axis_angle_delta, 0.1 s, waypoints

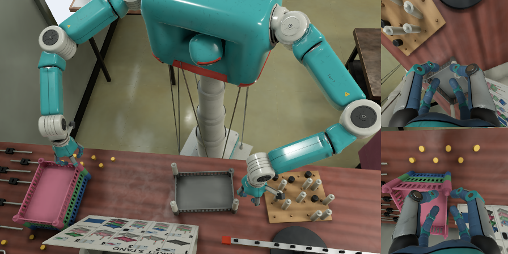R 555 -346 176, 11 -4 -99, 45 89 2, 35, tips 0 -24 123, 24 0 123, 0 24 123, -24 0 123. L 406 322 171, 0 0 -100, 81 58 1, 31, tips 0 22 123, 22 0 123, 0 -22 123, -22 0 123. Base. Camera 788 326 1168, -46 -27 -85, -42 91 -6

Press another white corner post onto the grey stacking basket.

right position: 0.0 0.0 0.0; gripper: 3.5; thumb: 0.0 0.0 0.0; index: 0.0 0.0 0.0; middle: 0.0 0.0 0.0; ring: 0.0 0.0 0.0
left position: -5.6 7.3 -3.0; rotation: -0.01 0.00 -1.00 7.8; gripper: 3.2; thumb: 0.0 0.0 0.0; index: -0.1 0.0 -0.1; middle: 0.0 0.0 0.0; ring: 0.0 0.0 -0.1
base: 0.0 0.0 0.0
